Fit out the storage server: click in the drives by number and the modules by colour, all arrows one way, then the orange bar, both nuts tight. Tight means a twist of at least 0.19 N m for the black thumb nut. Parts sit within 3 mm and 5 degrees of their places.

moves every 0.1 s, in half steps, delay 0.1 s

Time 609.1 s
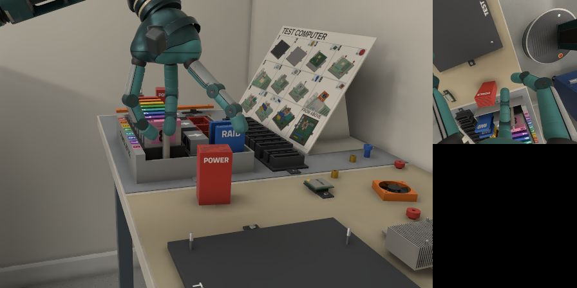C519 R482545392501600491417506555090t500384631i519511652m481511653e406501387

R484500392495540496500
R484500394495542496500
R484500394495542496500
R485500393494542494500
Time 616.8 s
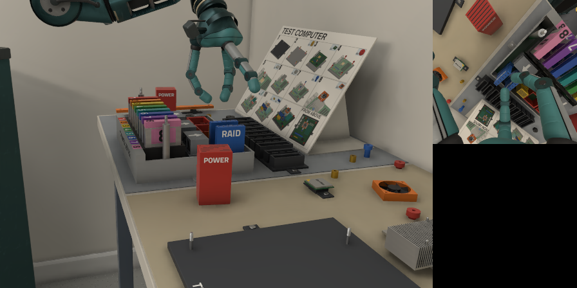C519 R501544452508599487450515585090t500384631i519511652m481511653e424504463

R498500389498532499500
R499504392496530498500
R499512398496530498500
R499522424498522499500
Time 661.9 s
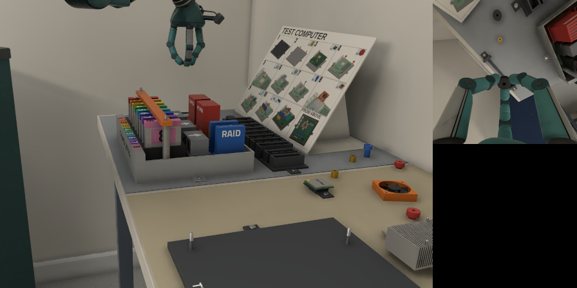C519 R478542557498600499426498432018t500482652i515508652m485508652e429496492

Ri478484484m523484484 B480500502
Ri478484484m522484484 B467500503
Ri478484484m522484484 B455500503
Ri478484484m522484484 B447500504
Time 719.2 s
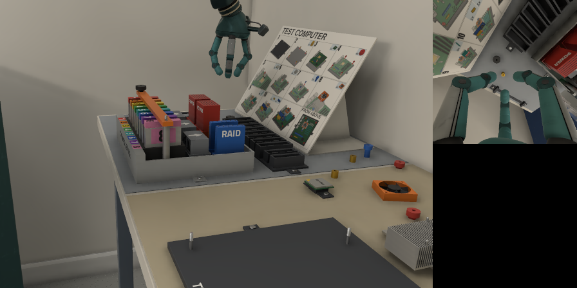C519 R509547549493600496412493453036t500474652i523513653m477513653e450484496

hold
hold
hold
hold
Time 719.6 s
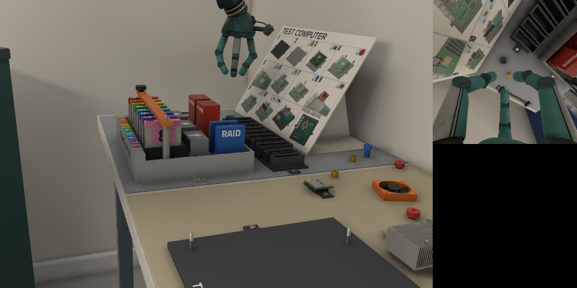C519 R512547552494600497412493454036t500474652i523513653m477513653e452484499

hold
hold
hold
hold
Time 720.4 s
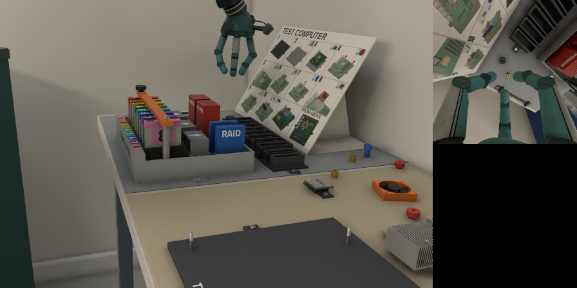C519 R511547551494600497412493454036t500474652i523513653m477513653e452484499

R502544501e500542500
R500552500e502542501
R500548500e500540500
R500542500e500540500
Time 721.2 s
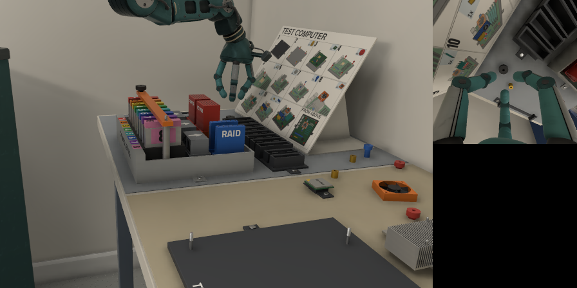C519 R512565551494600497412493454036t500474652i523513653m477513653e452501499

hold
hold
hold
hold
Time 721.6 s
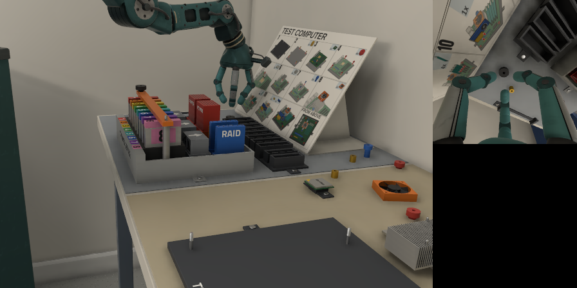C519 R512568551494600497412493454036t500474652i523513653m477513653e452505499

hold
R497528501
R495554503
R496556501
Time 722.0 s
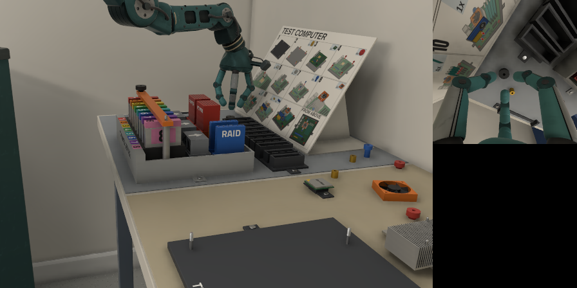C519 R511572552493600497412493454036t500474652i523513653m477513653e452505499

R500542500
R500524500
hold
hold
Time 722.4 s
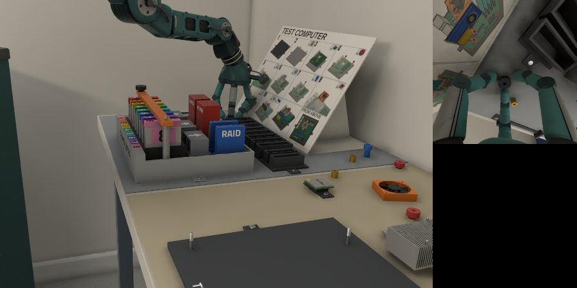C519 R511580552493600497412493454036t500474652i523513653m477513653e453503501

R500500500500498500500
hold
R500500500
Rt500503500i497498500m503498500
Rt500505500i495497500m505497500
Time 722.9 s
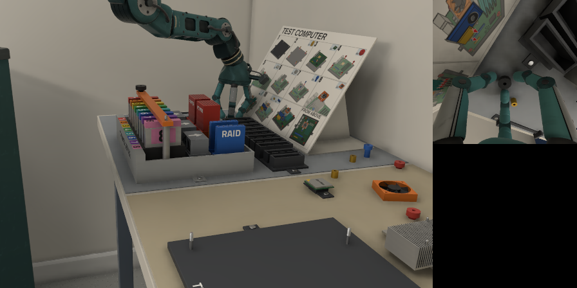C519 R511580552494600497412493453036t500474652i523513653m477513653e454503501

Rt500505500m505497500
Rt500505500i495497500m505497500
Rt500505500i495497500m505497500
Rt500505500i495497500m505497500
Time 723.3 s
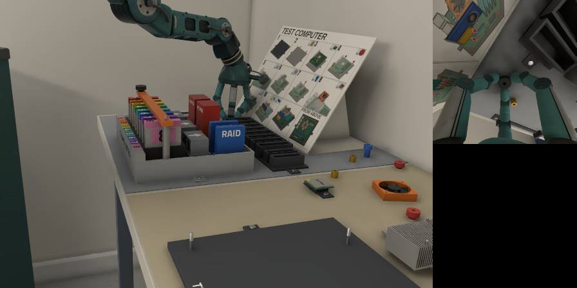C519 R511580552494600497412493453024t500479652i518510653m482510653e453504501

Rt500504498i495497497m506497497
Rt500511494i485491491m516491490
Rt500519489i476486483m525486483
Rt500521488i474485482m526485482
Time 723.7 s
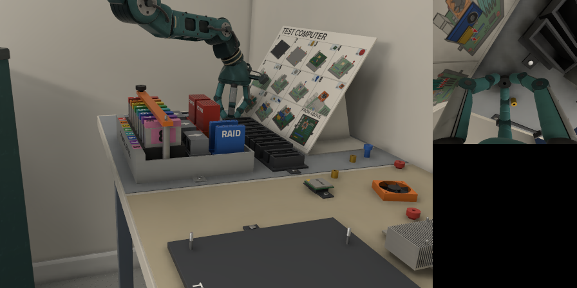C519 R511580552493600497412493453020t500481652i515509652m485509653e453504501

Ri475486483
Rt500518490i479488486m522487486
Rt500514493i483490490m517490490
Rt500515493
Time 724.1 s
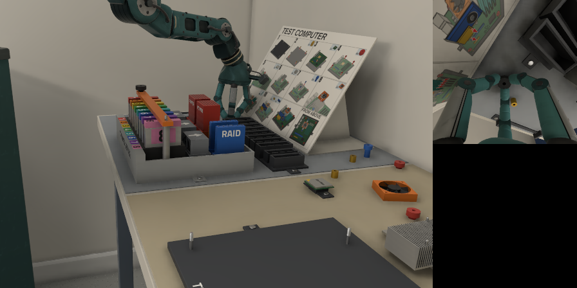C519 R511580552493600497412493453018t500481652i515508651m485508652e453504501

hold
R500498500
R500490500e500492500
R500476500e500476500
R500460500e498464499
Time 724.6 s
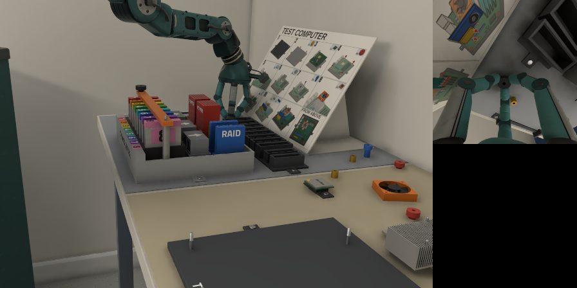C519 R511578552493600497412493453018t500481652i515508651m485508652e453503501

R500450500i484490491m517489490e497462497
R498452499e496462499
R498458499i484489491m517489490e498460499
R500458500i484489490m517489490e500458500
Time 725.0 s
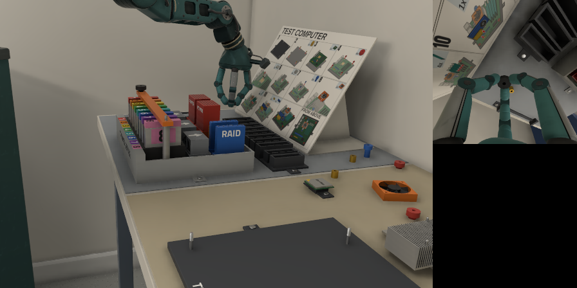C519 R511568552494600497412493453019t500481652i515509652m485508652e453495500

R500460500i484489490m517489490e500458500
R500462500i484489490m516489490e500458500
R500472500i484489490m516489490e503456503
R500486500i484489490m516489490e503470503
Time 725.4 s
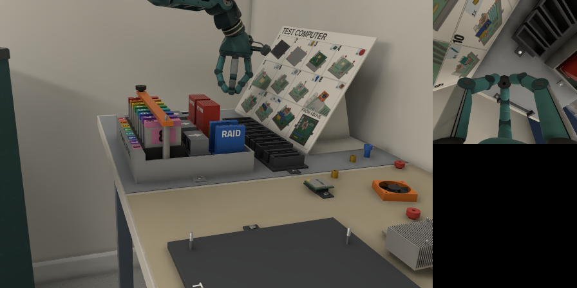C519 R511559552494600497412493453019t500481652i515509652m485508652e453486500

Ri484489490m516489490
Ri484489490m516488490
Ri484488490m516488490
Ri484488490m516488490
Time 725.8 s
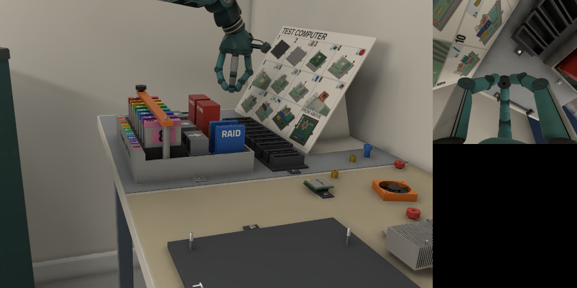C519 R511558552493600497412493453019t500481652i515509652m485508652e453482501

R500496500i484488490m516488490
R499470496i484488490m516488490
R496442486i484488490m516488490
R489430463501502498500t500517491i483487489m517487489
R478432438501502496500t500520489i480485486m521485486
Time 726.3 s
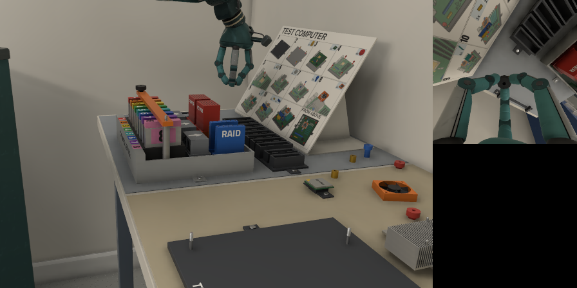C519 R511552551494600497412493453019t500481652i515509652m485508652e452485498

R472452428503500497500t500522488i477484484m523484484
R476476431i477484484m523484484
R485494455500500500500i477484484m523484484
Ri478484485m523484484
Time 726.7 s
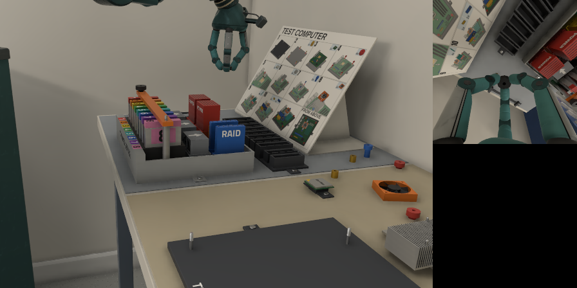C519 R506542537496600499412496454018t500482652i515508652m485508652e443495487

R500502500t500517492i483486489m518486489
Rt500515493i485488491m515488491
Ri485487490m515488490
Ri485487490m516487490 B496500498
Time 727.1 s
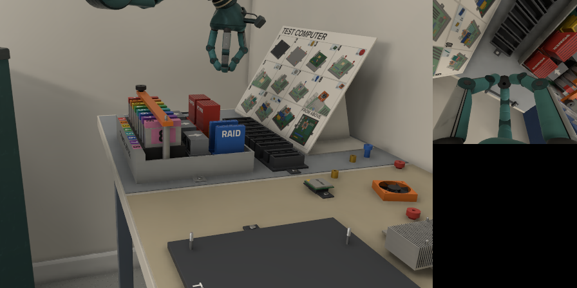C519 R505542535496600499411496454018t500481652i515509652m485509652e442496485

Ri485487490m516487490 B487500495
Ri485487490m515487490 B475500492
Rt500516492i485487490m515487490 B464500488
Ri485487490m515487490 B455501484
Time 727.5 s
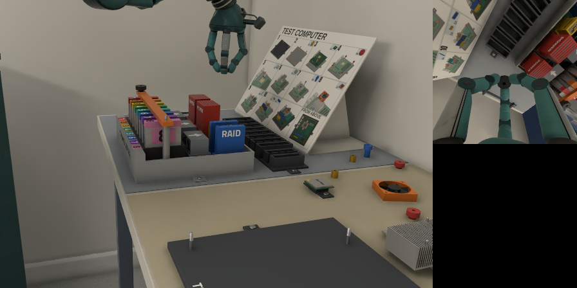C519 R504542530496600498411496455019t500481652i515509652m485509652e440496480

Ri485487490m515487490 B447501481
Ri485487490m515487490 B441501481
Ri485487490m515487490 B437501480
Ri486487490m515487490 B435501477
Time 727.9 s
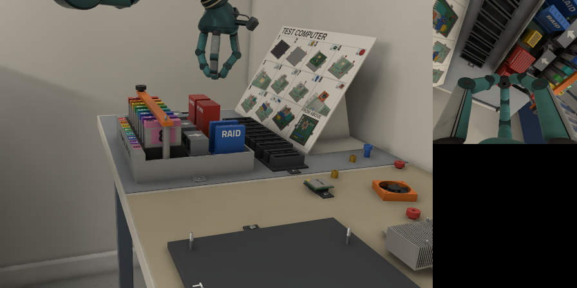C519 R498542503496600499409496460019t500481652i515509652m485509652e432496459

Ri486487490m515487490 B434501477
R500500498i486487491m515487490 B434501477
Ri486487491m515487490 B439501479
Ri486487491m515487490 B444501480
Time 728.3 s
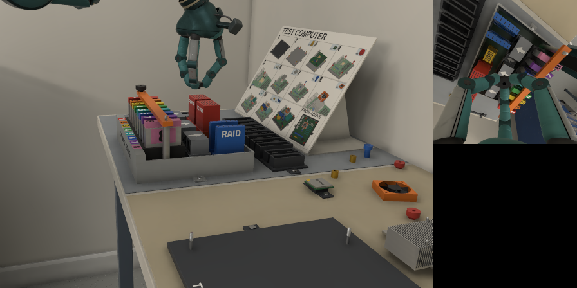C519 R488542472496600499406496466019t500481652i515509652m485509652e419496431

Ri486487491m515487490 B451501483
R501502508i486487491m515487490 B459501486
Ri486487491m515487490 B470501490
Ri486487491m515487490 B480500494
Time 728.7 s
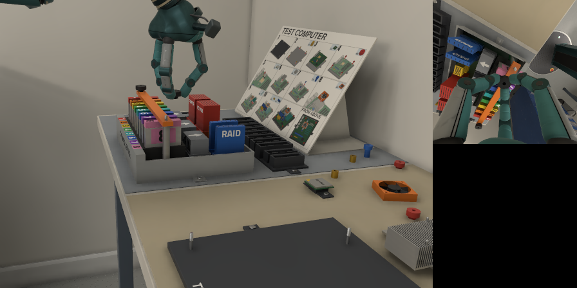C519 R479541447496600500404496471019t500481652i515509652m485509652e408496411

Ri486487491m515487490 B491500498
Ri486487491m515487490
Ri486487491m515487490
Rt500517492i486486491m514486490
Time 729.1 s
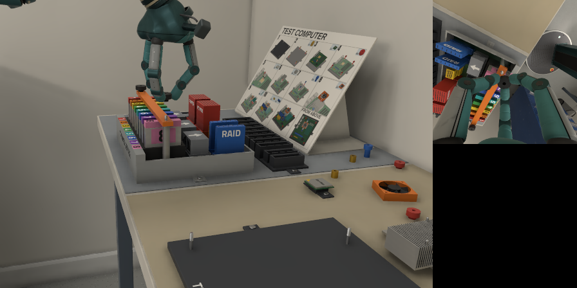C519 R476541442496600500404496472019t500481652i515509652m485509652e405496406

Ri486486491m514486490
Ri486486491m514486491
Ri486486491m514486491
Ri486486491m514486491
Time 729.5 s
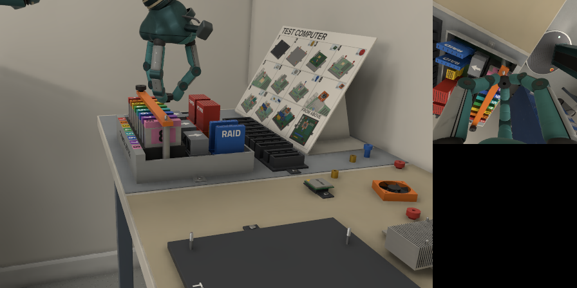C519 R477542442496600500404496472019t500481652i515509652m485509652e405496406

Ri486486491m514486491
Ri486486491m514486491
Ri486486491m514486491
R498500502i486486491m514486490
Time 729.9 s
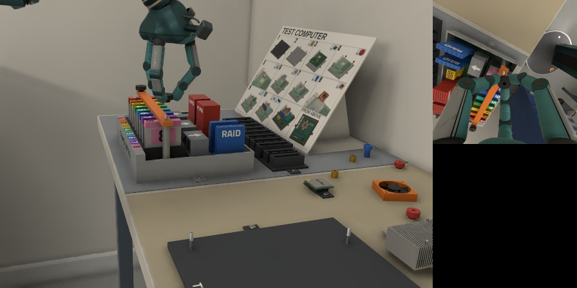C519 R477542442496600499404496472019t500481652i515509652m485509652e405496406

R500502504500498500500i486486491m514486490
R500502504t500517491i486486491m514486490
Ri486486491m514486491
R500500502i486486491m514486491
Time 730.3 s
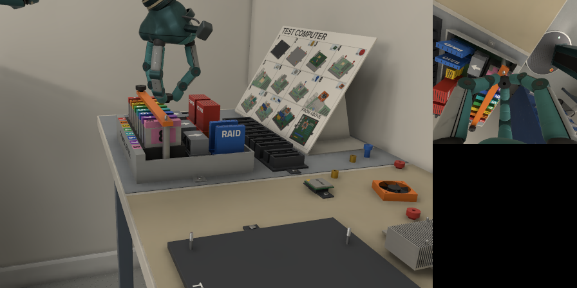C519 R477542443496600499404496471019t500481652i515509652m485509652e405496407

Ri486486491m514486491
Ri486486491m514486491
Ri486486491m514486491
Ri486486491m514486491
Ri487486491m514486490
Ri487486491m514486490
Ri487486491m514486490
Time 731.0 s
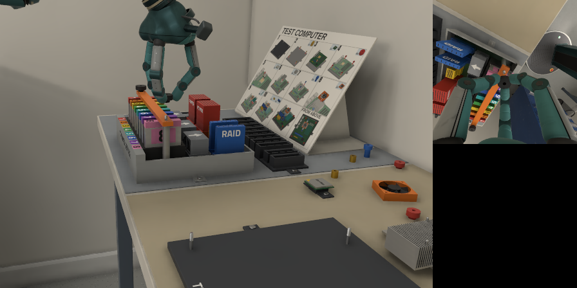C519 R477542443496600499404496471019t500482652i515509652m485509652e405496407

Ri487486491m514486491
R500510500500500502500i487486491m514486491
R500522500i487486491m514486491
R502526500500500502500i487486491m514486490
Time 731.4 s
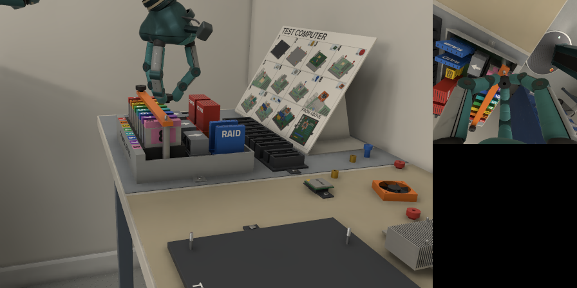C519 R477543443496600499404496471019t500482652i515509652m485509652e405495407

R500524500i487486491m514486490
R500518500i487486491m514486490
R498516500i487486491m514486491
R500514500i487486491m514486491
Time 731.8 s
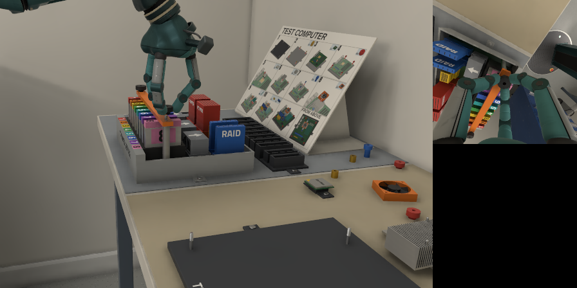C519 R477548443494600499404494471019t500482652i515509652m485509652e405495407

R500512500i487486491m514486491
R500508500i487486491m514486491
Rt500519490i484484489m516485489
Rt500521489i482483487m519483487
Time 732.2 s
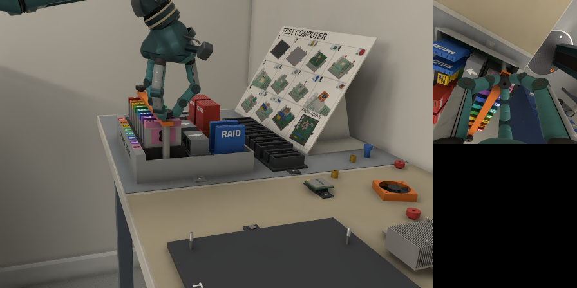C519 R477550443495600499404495471019t500482651i515509652m485509652e405496407

Rt500523487i479482484m521482484
R500504500498504502500i479481484m521482484
R500504500500538502500t500522488i479481484m522482484
R500506500500582502500t500523487i478481483m523481483
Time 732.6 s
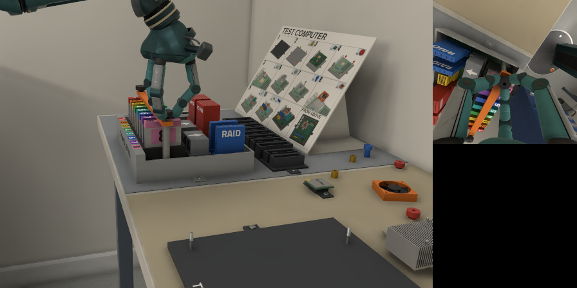C519 R477550443494600499403494476018t500482651i515509652m485509652e405495407

R500506500500606502500i478481483m523481483
R502504500500612502500i478481483m523481483
R502504500500614502500i477481483m523481482
R502506498500616504500i477480483m523481482
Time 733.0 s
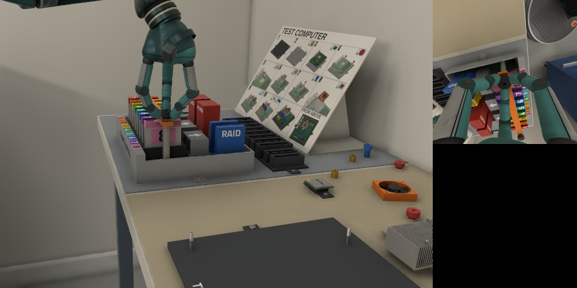C519 R477550443495600505413493550018t500482651i515509651m485508652e409492412

R502506498500616504500t500524487i477480483m524481482
R500504498500614504500t500524486i476480482m524480481
R500504498500614502500i476480482m524480482
R500506498500614502500i477480482m524481482
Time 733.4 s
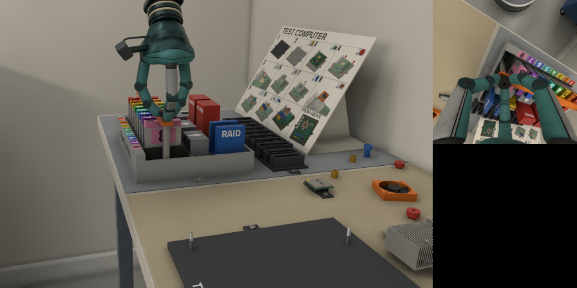C519 R477550443499600509480491598018t500482651i515509652m485508652e418483419

R500504498500614502500i476480482m524480482
R498504498500614502500i476479481m525480481
R498504500500616502500t500525486i475479481m525480481
R498504500502616502500i475479481m525480481
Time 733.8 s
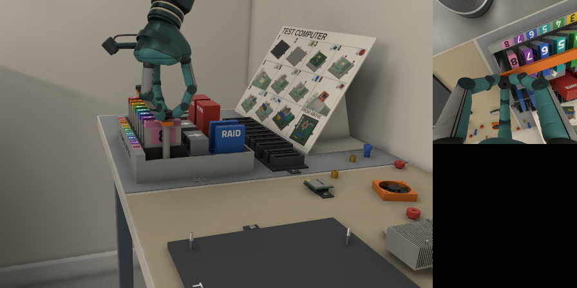C519 R477550443506600507559491580018t500482651i515509651m485508652e429472422

R498504500502614500500i475479481m525480481
R500504500500614500500i476479481m525480481
R500506500500614502500t500524486i476479481m525480481
R500506502502614500500i476480481m524480481
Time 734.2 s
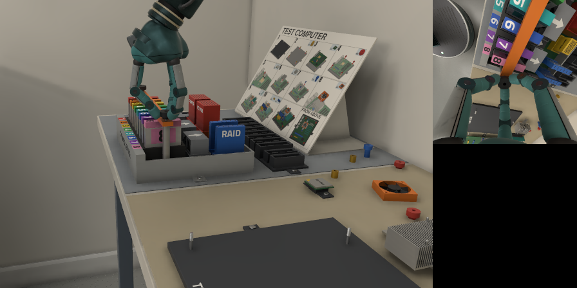C519 R477550443509600500599491509018t500482651i515508652m485508652e433469418

R500504502502614500500i476480481m524480481
R500504502502614500500t500525486i476479481m525480481
R502506502502614500500i475479480m525480480
R502506502502614498500i475479480m525480480
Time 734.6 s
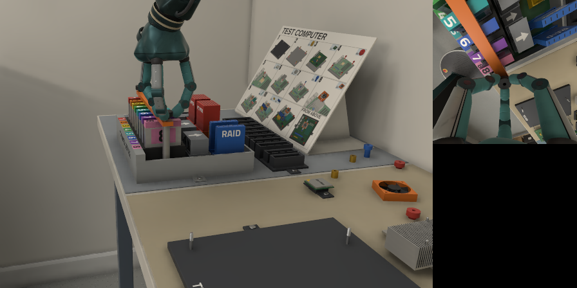C519 R477550443506600493573491432018t500482651i515508651m485508652e427479411

R502506502500614498500i476479480m525480480
R502506502500614500500i476479481m525480481
R502506502500614500500i476479481m525480481
R502506500500614498500i476479481m525480481
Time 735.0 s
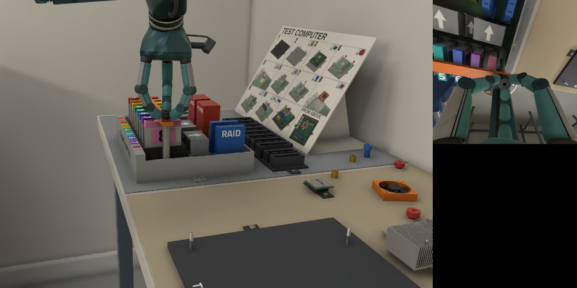C519 R477550443499600491497491400018t500482651i515508651m485508652e417489406

R502506500500612498500i476479481m525480481
R504506500500610498500i476479481m525480481
R504504500500576498500i476479481m525480481
R504504502500532498500i476479481m525480481
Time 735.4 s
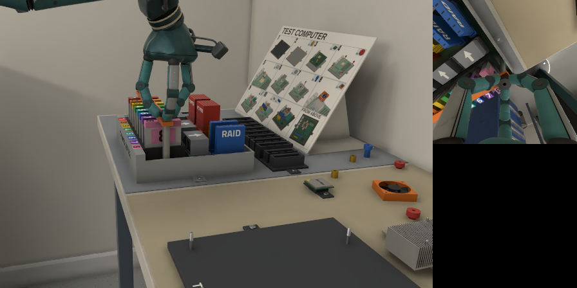C519 R477550443493600494427491432018t500482651i515508651m485509652e409494406

Ri476479481m525480481
Rt500524486i476479481m525480481
Rt500521489i478484485m522484485
Rt500509496i491492495m509492495
R504504500500496500500t500499500i500500501m500500501
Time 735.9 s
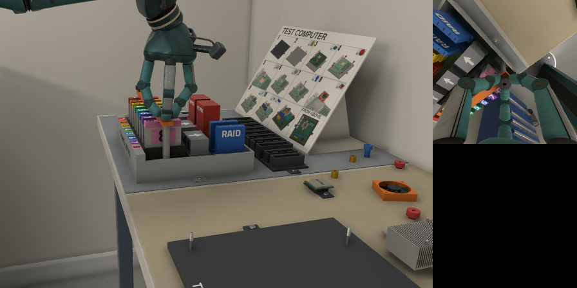C519 R477550443494600495422492438018t500482651i515509652m485509652e408494406

R504504500500492500500t500499500i501500500m499500500
R504504500498484500500t500498500i501501500m499500500
R502502502498450502500t500498500i501501499m499500499
R500498500500408502500t500496500i502501499m498501499
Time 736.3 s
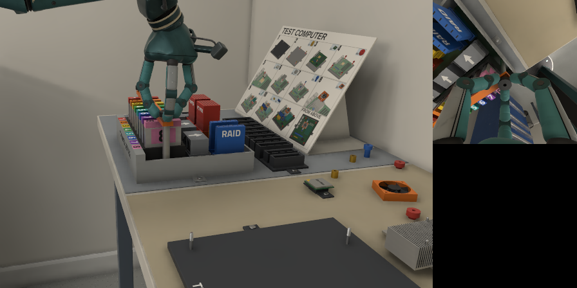C519 R477551443494600493430491430023t500480651i517510652m482510653e408494406

R500494500500386500500t500498500i502501499
R500496500500382500500t500500499
R500498500502380500500t500501500i502501500m498501500
R500500502502380500500t500499501i502501501
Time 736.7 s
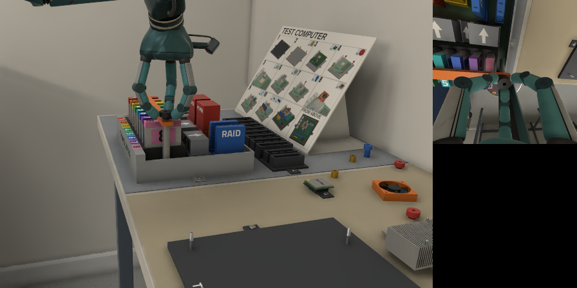C519 R477550443500600490505490401027t500478651i519511651m481511652e415490406

R500500500500380500500t500498502i502501501m498501501
R500500500500382500500t500498501
R500500500500382500500m499501500
R500498500500380500500t500499500
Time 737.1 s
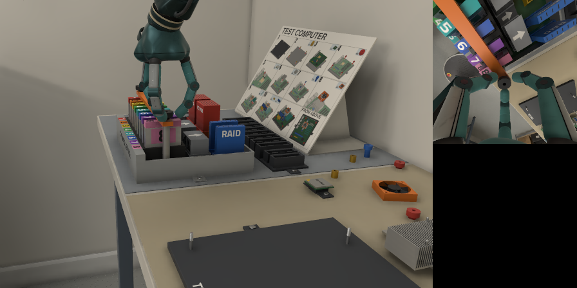C519 R477550443508600495581491442032t500476653i521512652m479512653e426481410

R500498500500380500500
R500498500500380500500
R498500500500382502500
R498500500498382502500
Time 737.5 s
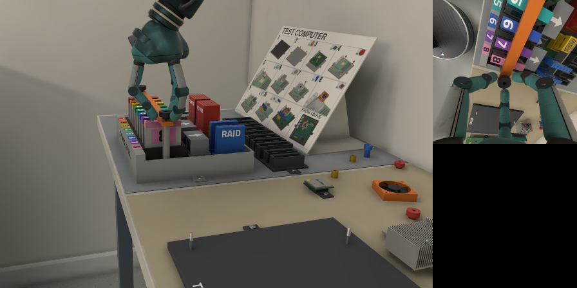C519 R477550443509600503596491527032t500475653i521512652m479512652e433471417

R500500500498380500500
R500500500500380498500
R500500500500382500500
R500500500500382500500
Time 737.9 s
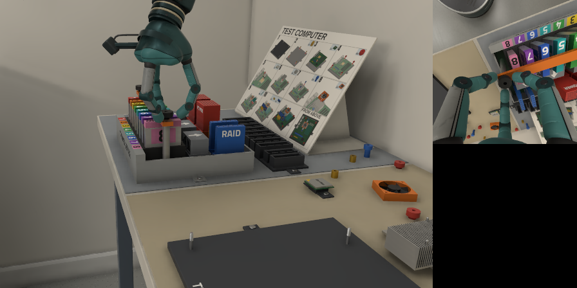C519 R477550443503600509539491592032t500475653i521512652m478512652e428473421

R502500500500380500500
R500500500498380498500
R500500500498382498500
R498500500500382500500
